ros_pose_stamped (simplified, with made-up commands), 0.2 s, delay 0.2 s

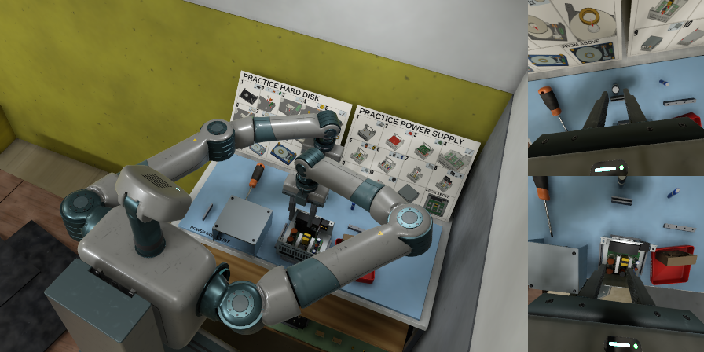R 509 -182 146, -4 -1 -100, 13 -99 0, 50. L 717 -139 105, 0 0 -100, 14 -99 0, 36. Base. Camera -365 -507 1496, 55 29 -78, 51 -86 4
right_pose: {position: {x: 0.5086, y: -0.1818, z: 0.1459}, orientation: {x: 0.998, y: 0.064, z: -0.020, w: 0.004}}
right_gripper: {position: 0.0500}
left_pose: {position: {x: 0.7169, y: -0.1395, z: 0.1051}, orientation: {x: -0.998, y: -0.069, z: 0.000, w: 0.001}}
left_gripper: {position: 0.0358}
base: {forward: 0.0000, left: 0.0000, turn_left: 0.000}

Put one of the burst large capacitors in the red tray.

right_pose: {position: {x: 0.4728, y: -0.1714, z: 0.1054}, orientation: {x: 0.998, y: 0.064, z: 0.000, w: 0.002}}
right_gripper: {position: 0.0320}
left_pose: {position: {x: 0.7170, y: -0.1396, z: 0.1052}, orientation: {x: -0.998, y: -0.069, z: 0.000, w: 0.001}}
